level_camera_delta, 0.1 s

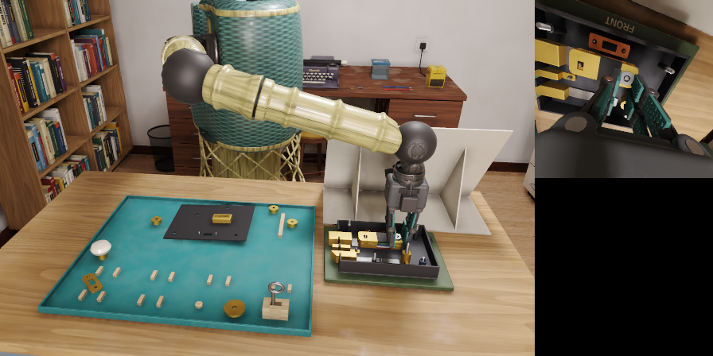R 296 581 797, 0 100 0, 99 0 -11, 20. Base. Camera 641, 0 48 88, 100 0 0

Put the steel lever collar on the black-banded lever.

R500500500500500500510 B500500500
